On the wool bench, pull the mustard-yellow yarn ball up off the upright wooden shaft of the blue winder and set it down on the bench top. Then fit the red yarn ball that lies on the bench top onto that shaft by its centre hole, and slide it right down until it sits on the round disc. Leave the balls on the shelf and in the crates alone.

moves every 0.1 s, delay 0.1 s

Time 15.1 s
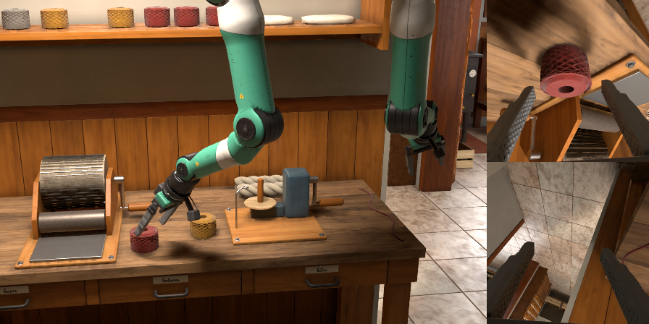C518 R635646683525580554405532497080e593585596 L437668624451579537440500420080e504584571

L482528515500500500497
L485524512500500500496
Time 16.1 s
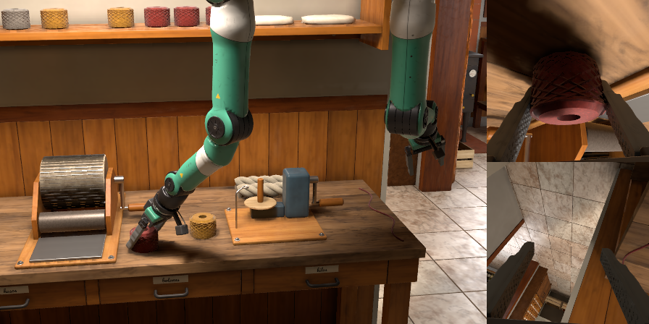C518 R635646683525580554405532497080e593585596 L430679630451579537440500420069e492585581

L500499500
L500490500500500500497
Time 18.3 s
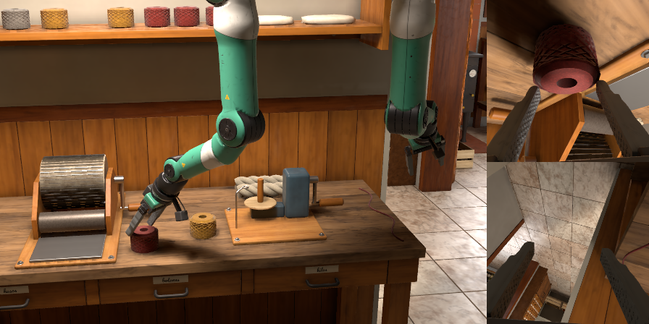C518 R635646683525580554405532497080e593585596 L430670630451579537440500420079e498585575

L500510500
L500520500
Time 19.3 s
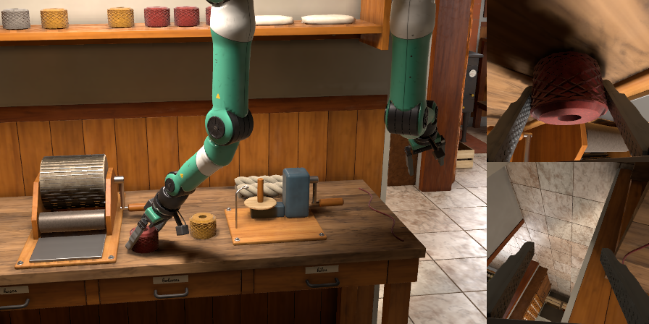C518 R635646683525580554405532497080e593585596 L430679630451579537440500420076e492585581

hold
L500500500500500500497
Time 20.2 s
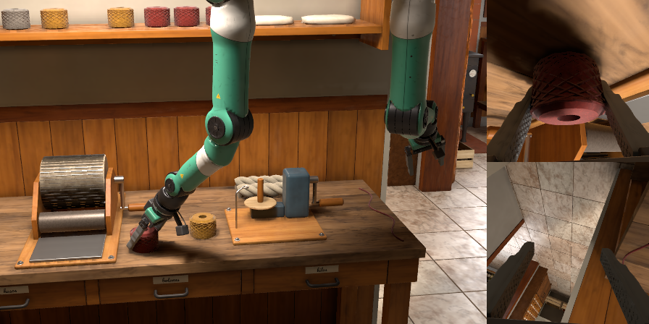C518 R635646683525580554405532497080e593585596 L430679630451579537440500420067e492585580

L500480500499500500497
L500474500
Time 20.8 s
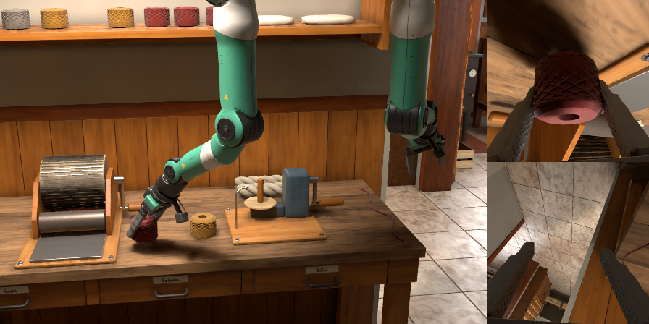C518 R635646683525580554405532497080e593585596 L430670629451579536440500420065e498585575

hold
hold
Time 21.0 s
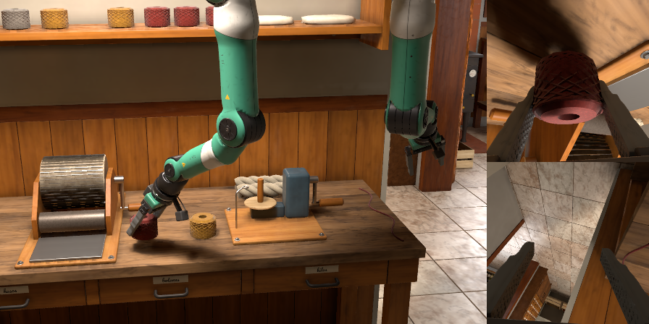C518 R635646683525580554405532497080e593585596 L431670629451579537440500420064e499585575

L500500500500500501497
hold
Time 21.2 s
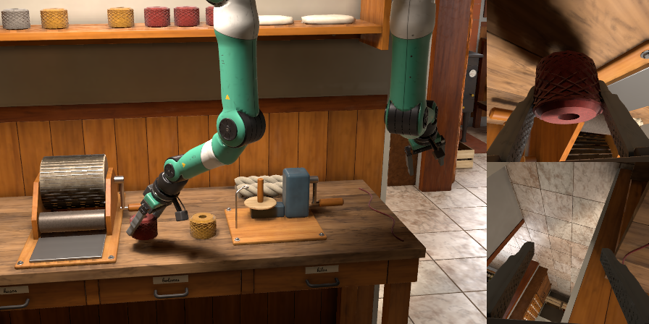C518 R635646683525580554405532497080e593585596 L430670629451579537440500420063e499585575

hold
hold
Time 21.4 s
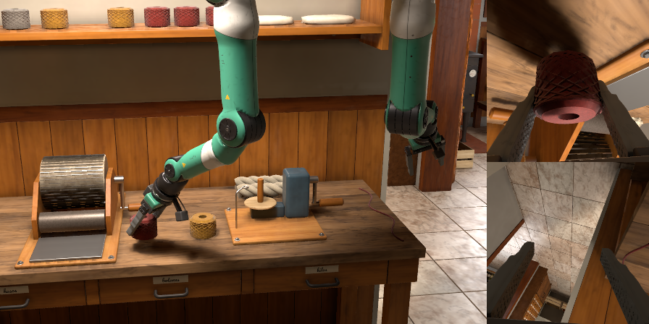C518 R635646683525580554405532497080e593585596 L430670629451579537440500420062e499585575

hold
L511498503500502500500
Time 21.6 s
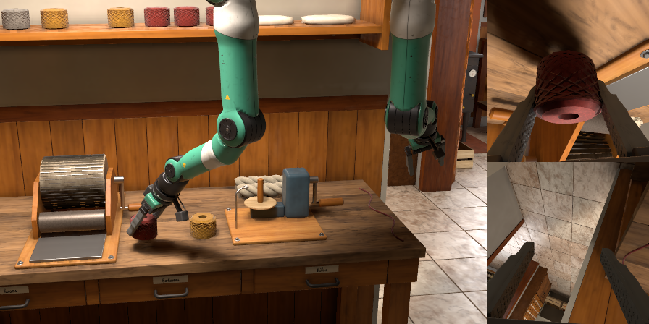C518 R635646683525580554405532497080e593585596 L430670629451579537440500420062e499585575

L523494505500505500500
L539490510500509500500
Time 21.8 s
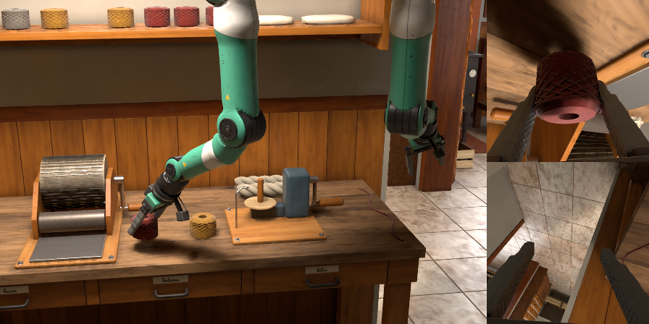C518 R635646683525580554405532497080e593585596 L433669630451579538439500421061e500584574

L550486514500512499497
L557481521500515499496
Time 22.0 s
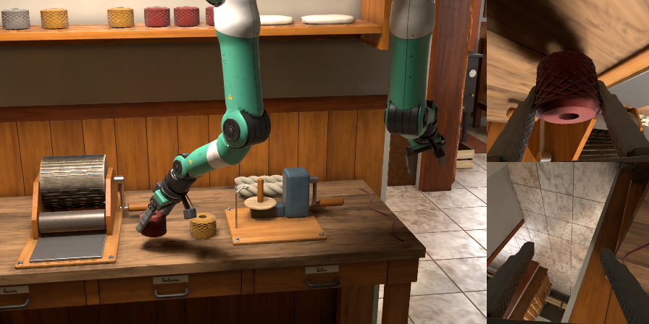C518 R635646683526580554405532497080e593585596 L441667632454579540434500425061e502584569

L560478526500517500508
L560474531500519500500
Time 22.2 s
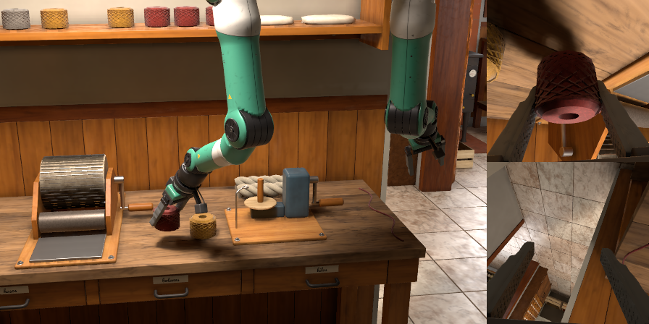C518 R635646683526580554405532497080e593585596 L451663636458579544427499431060e502583563

L558472535501521500508
L555470539501522499500
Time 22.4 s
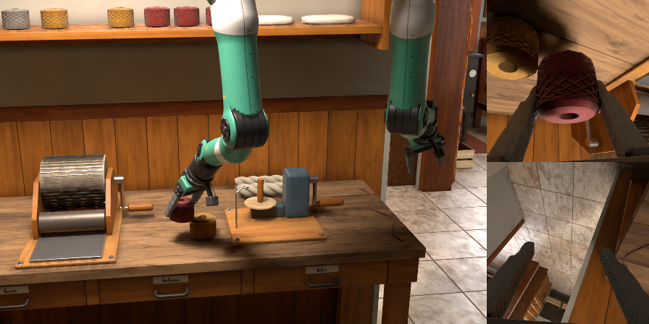C518 R635646683525580554405532497080e593585596 L460659642462579548420499440060e499582560

L553470542501523499500
L551470545500523499500
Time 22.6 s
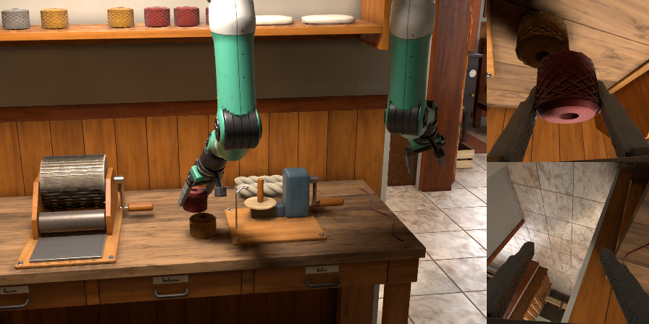C518 R635646683525580554405532497080e593585596 L469654648469579553413499450060e496582559

L550472547500523499500
L550475548500522499500
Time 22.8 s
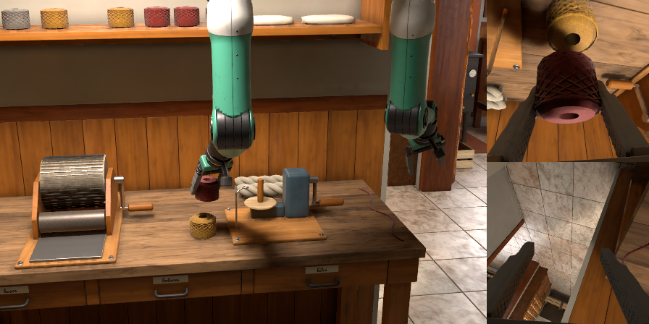C518 R635646683525580554405532497080e593585596 L477649656476579557407499462060e493583562

L552478547500522500500
L556484544501521500500
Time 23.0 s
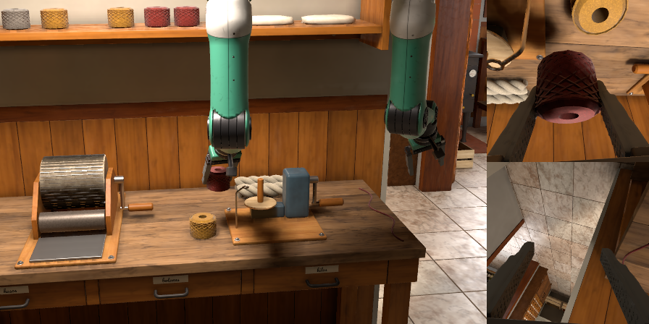C518 R635646683525580554405532497080e593585596 L485645664484579559403500474060e492584568

L559491539501519500500
L557499531500516499500
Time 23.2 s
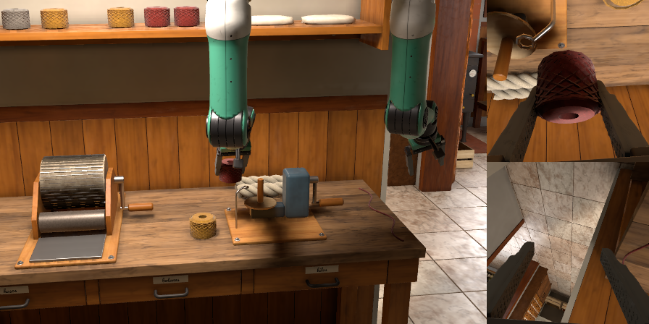C518 R635646683526580554405532497080e593585596 L495643671490579561401499485059e492585574

L553503523500513499500
L542506515499510499500
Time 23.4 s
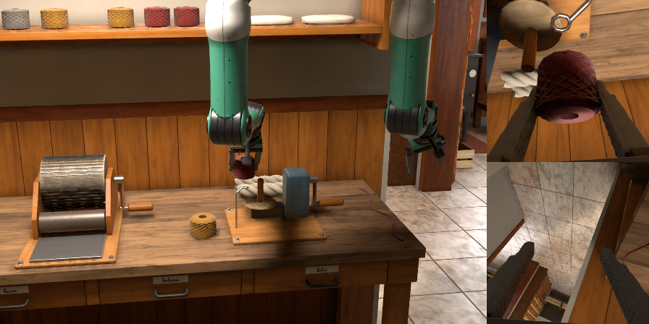C518 R635646683526580554405532497080e593585596 L504643675495579562400499493059e493585579

L531506509499507499500
L518504504
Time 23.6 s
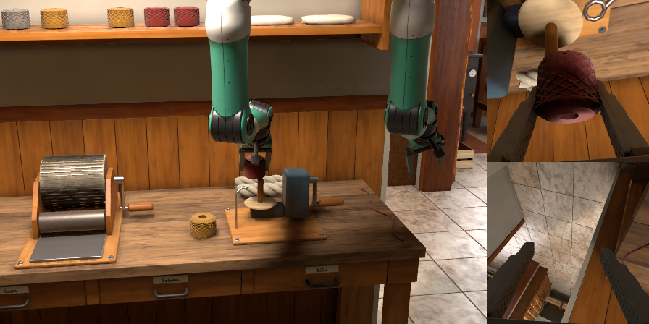C518 R635646683526580554405532497080e593585596 L510644677498579561400500498059e494585582

hold
L502501500
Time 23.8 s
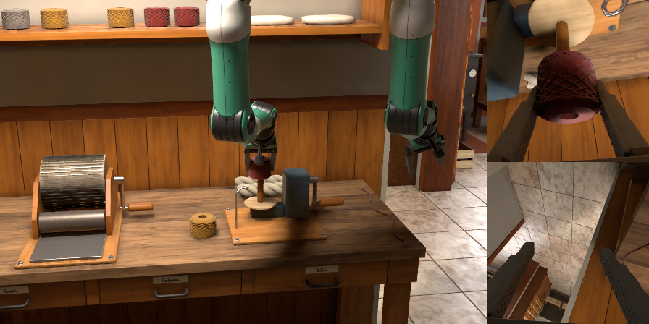C518 R635646683525580554405532497080e593585596 L512645678500579561400500499059e494585583

hold
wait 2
L500503500
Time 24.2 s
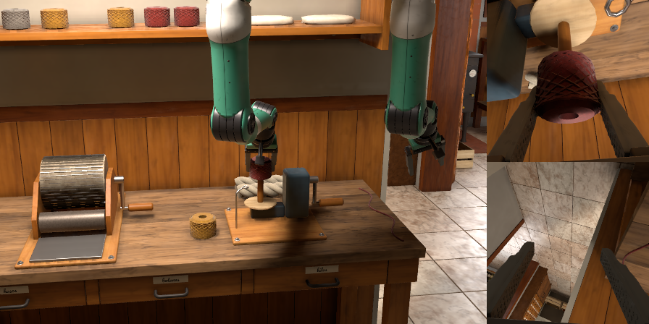C518 R635646683525580554405532497080e593585596 L512645678500579561400500499059e494585583

L500507499
L500510499
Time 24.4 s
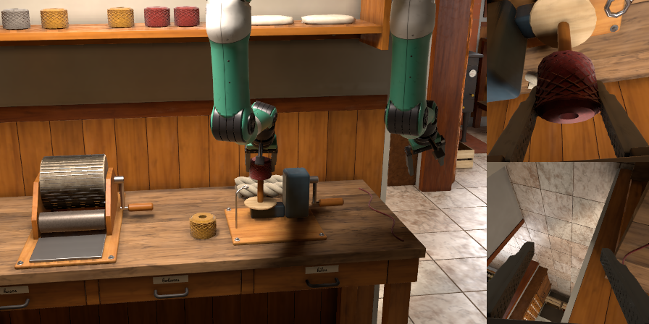C518 R635646683525580554405532497080e593585596 L512646678500579561400500499059e494585583

L500513499
L500519500
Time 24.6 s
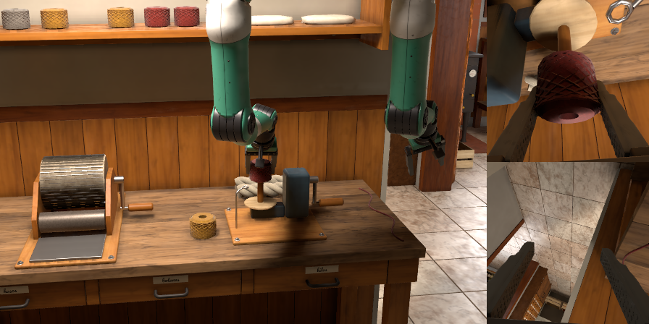C518 R635646683525580554405532497080e593585596 L512648678500579561400500499059e494585584

L500526500
L500533500
